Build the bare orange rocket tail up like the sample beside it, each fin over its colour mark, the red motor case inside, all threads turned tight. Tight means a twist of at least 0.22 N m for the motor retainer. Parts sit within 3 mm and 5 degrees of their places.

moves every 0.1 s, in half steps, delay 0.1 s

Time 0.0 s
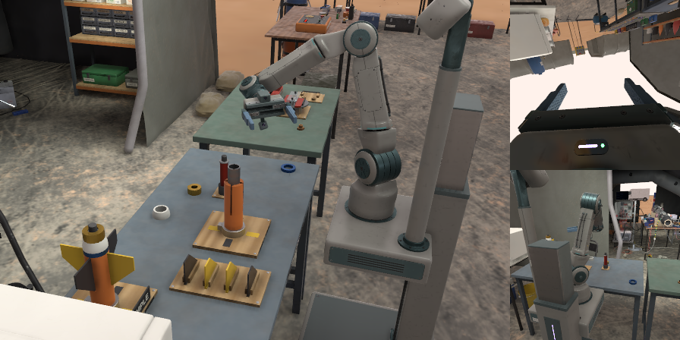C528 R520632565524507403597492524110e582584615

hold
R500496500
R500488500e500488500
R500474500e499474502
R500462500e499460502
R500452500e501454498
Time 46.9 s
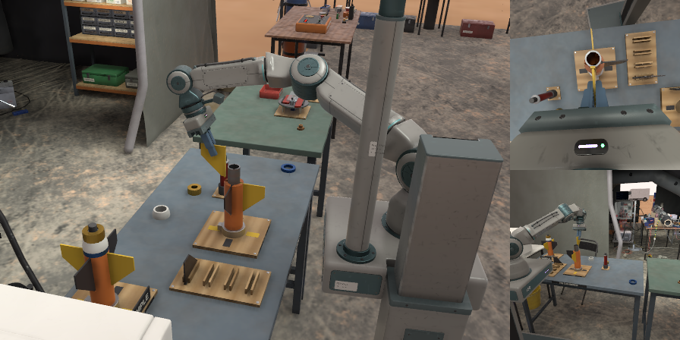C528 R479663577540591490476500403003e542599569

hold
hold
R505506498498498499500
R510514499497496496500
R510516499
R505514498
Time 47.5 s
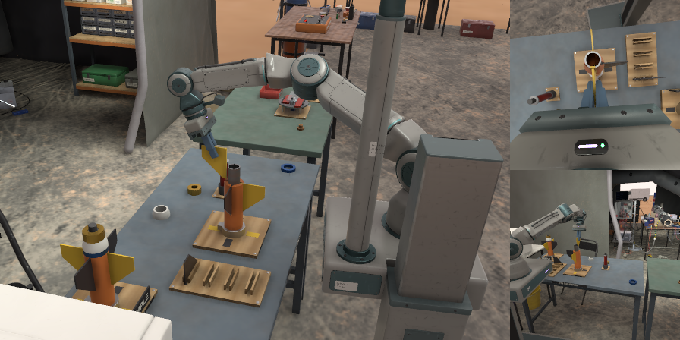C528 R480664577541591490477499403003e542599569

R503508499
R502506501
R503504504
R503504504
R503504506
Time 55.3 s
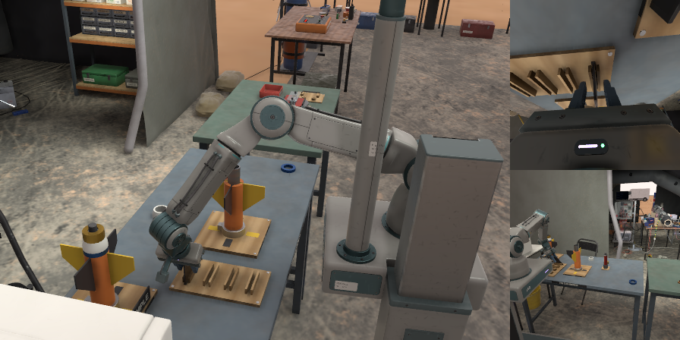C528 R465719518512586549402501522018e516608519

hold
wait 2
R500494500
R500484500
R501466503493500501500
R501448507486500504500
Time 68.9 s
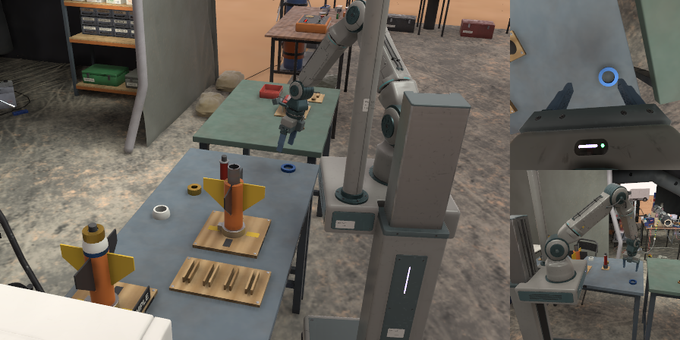C528 R539706680481598504553507585086e590575646

R523554520520556505500
R515542515519548506500
R509528509513536505500
R506518506507522504500
R503508504503510502500
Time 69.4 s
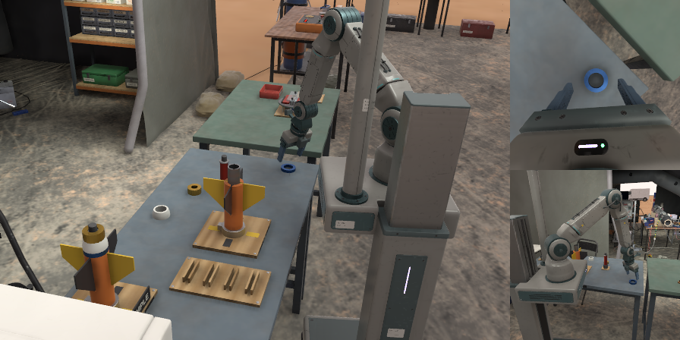C528 R543717684483595526583500556086e573579641

R500504500502504501500
hold
hold
R502504501
R502510501
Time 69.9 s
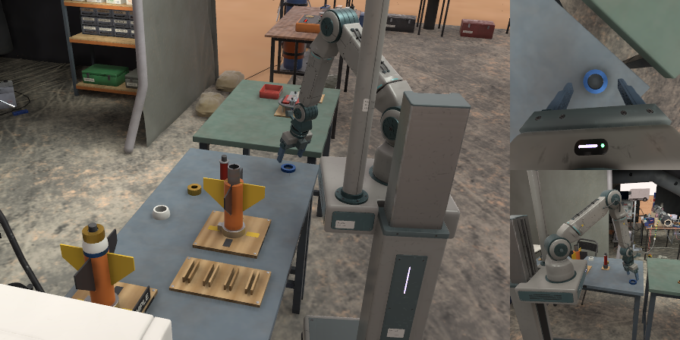C528 R543718684483595527585500553086e570580641

R499520502
R496528503
R495536504
R498538503
R498532503
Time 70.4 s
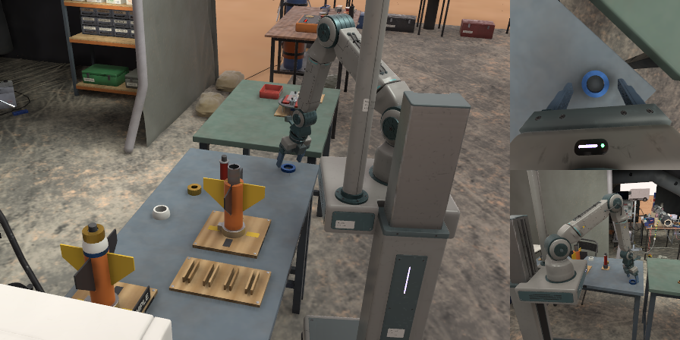C528 R543725685483595527585500553086e569585643

R499524502
R500514500
R501508498
hold
hold
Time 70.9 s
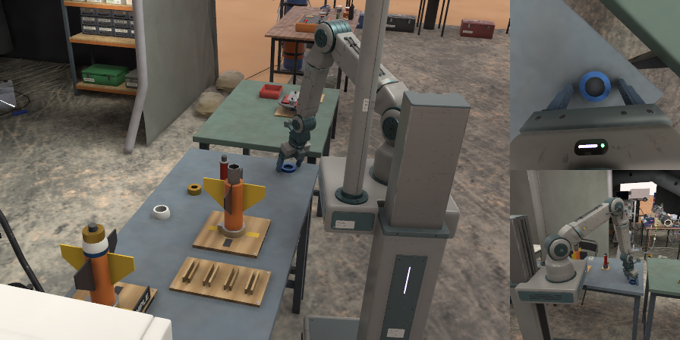C528 R543729685483595527585500553086e567590645

hold
R500500500500498500460
R500500500500498500460
R500500500500500500460
R502498501500500500490
R502498501500500500490
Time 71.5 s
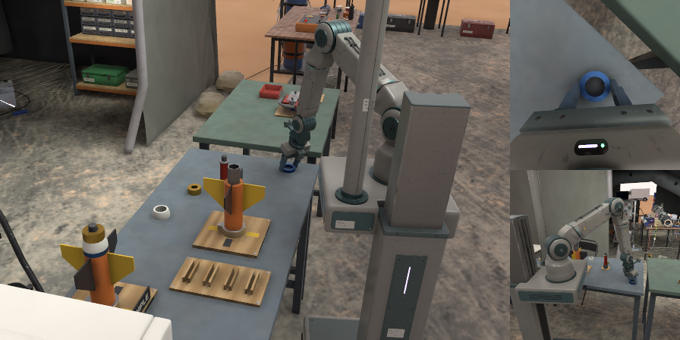C528 R543729685483595527584500554056e567590645

R500500500500500500490
hold
R500500500
hold
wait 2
R500492500
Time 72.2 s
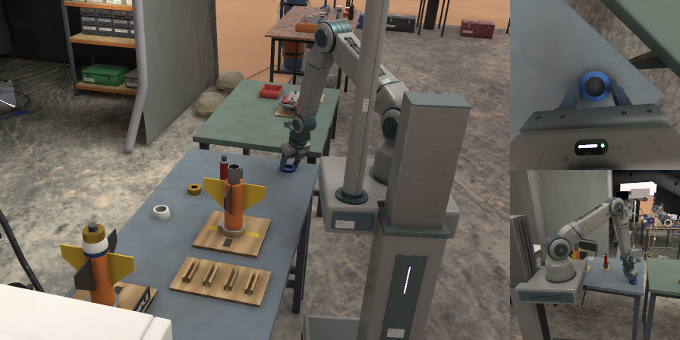C528 R543729685483595527584500554056e567590646

R499480497
R495460488500498500500
R489444475501494498500
R480426457499488497500
R473416441498484499500
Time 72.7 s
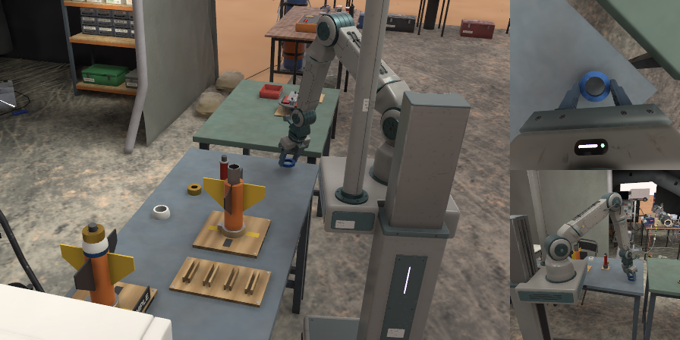C528 R541720682482595527583499556056e568583642

R468416427497478498500
R462422417497474498500
R457426409497472496500
R457430405498474499500
R456434402498474499500
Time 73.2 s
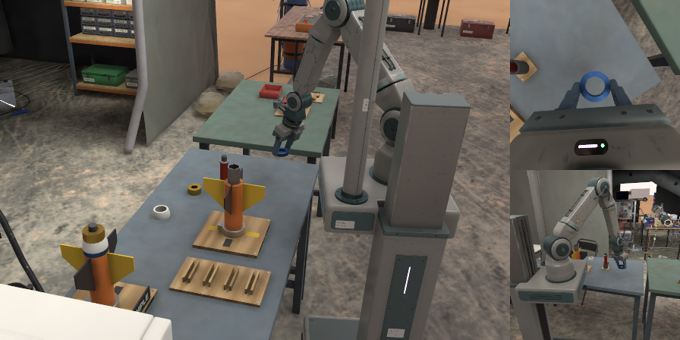C528 R532700662479596521569499572056e570565625

R456438402498476499500
R453440400498476499500
R454442399498478499500
R454444399498478499500
R454446399499478502500
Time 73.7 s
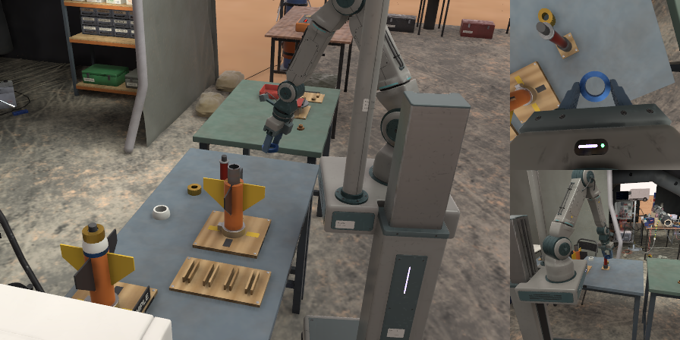C528 R521684637476596516553499585056e572553606

R453450396499476502500
R453452396499476502500
R453452396500476500500
R452454398499476502500
R453456396499474502500
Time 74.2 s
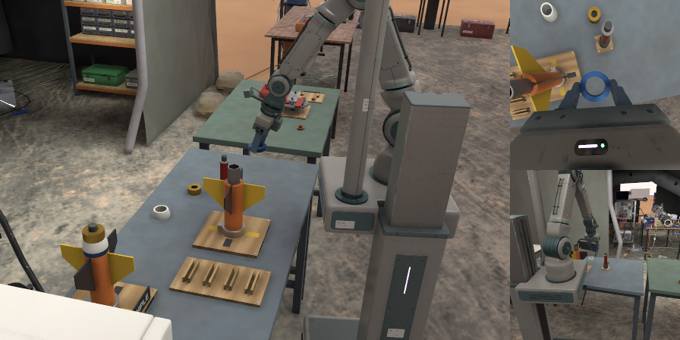C528 R509672610473596510534499594056e576546590

R451460395499474502500
R450466392499470502500
R453474396501468503500
R459488409500472504500
R465502423500478504500
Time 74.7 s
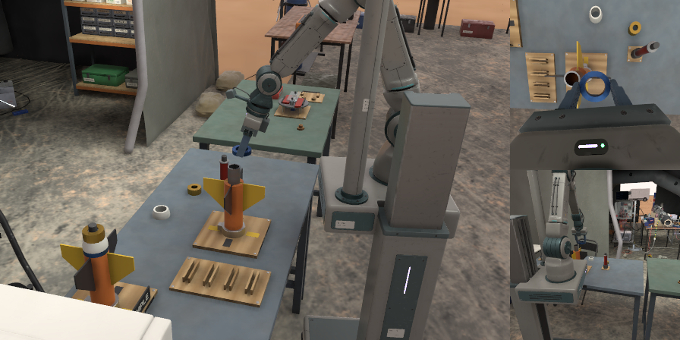C528 R497663584469595503509500600056e577544581

R475516450499484502500
R486520472
R495518488
R499510497
R500504500
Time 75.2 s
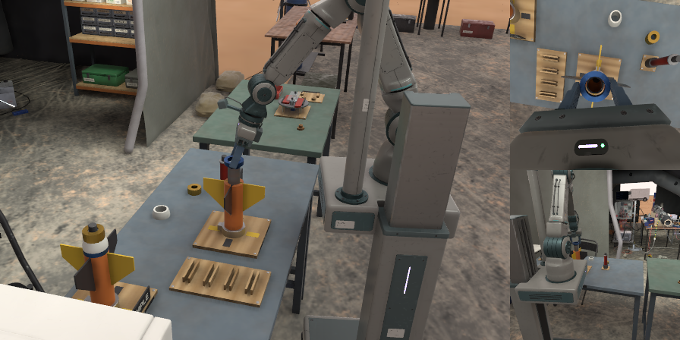C528 R493667574468595500500500600056e572547579

R502502501502498501500
hold
hold
R501504503488500500500
R501508503479500500500
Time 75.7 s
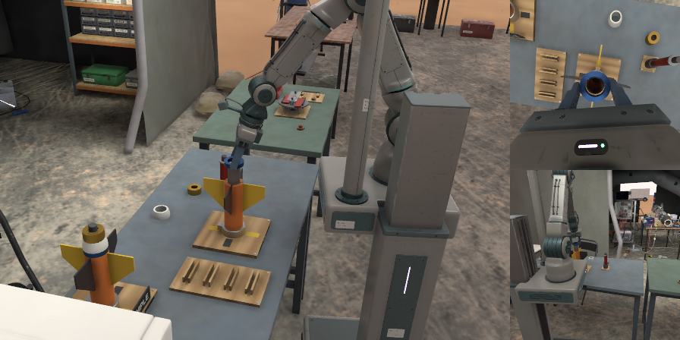C528 R493667574468595500499500600056e571547579

R502508505483502502500
R500508500
R501504494
R501504494
R500502496
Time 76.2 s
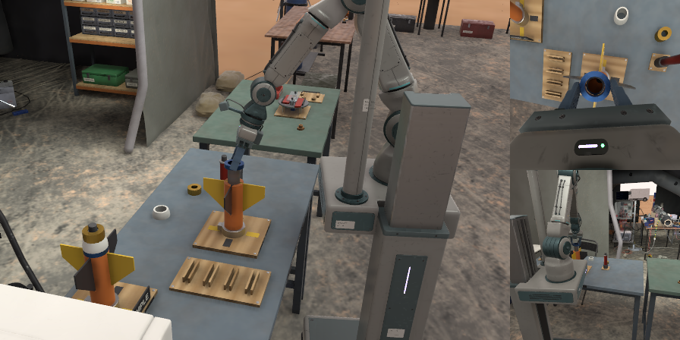C528 R493669574467594491500509600056e571548586

R500504496504498500500
R500506496510500499500
R501510498512500500500
R501508498507500499500
hold
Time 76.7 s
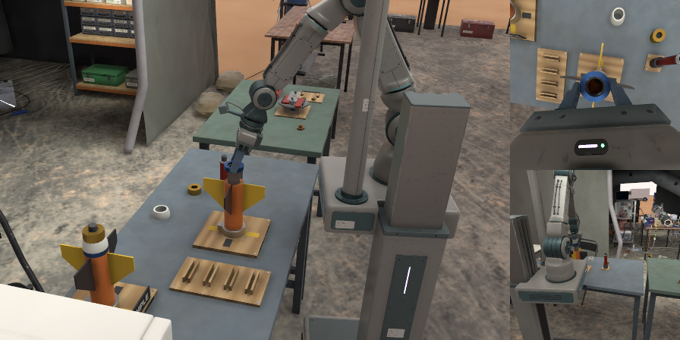C528 R493671574467594498500502600056e569548581

hold
hold
hold
R501504498
R501510498
R500522500503500499500
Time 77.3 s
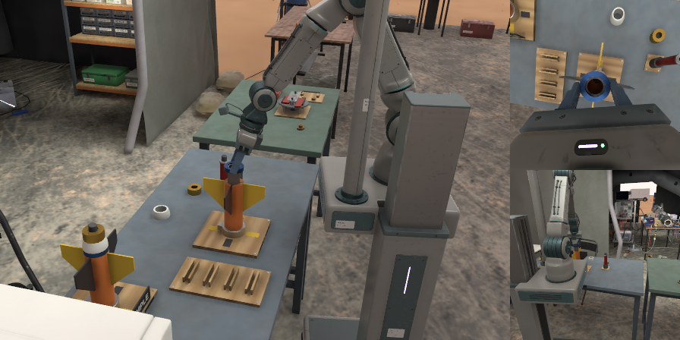C528 R493672574467594498500502600056e569548580

R500532500
R500538500
R502536501502500501500
R502530501
R500520500
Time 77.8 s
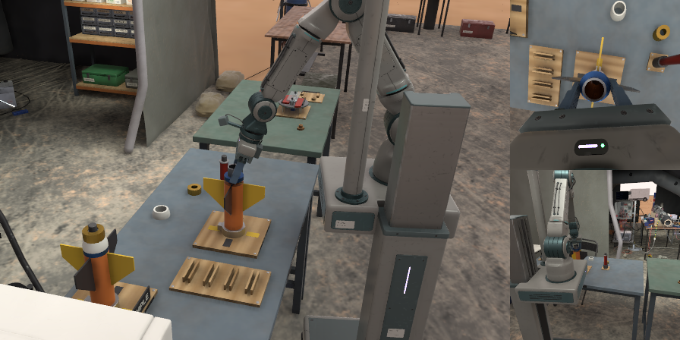C528 R493680574467595499499500600056e563551578

R500512500
hold
R500502500
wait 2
R500502500500500500529
hold
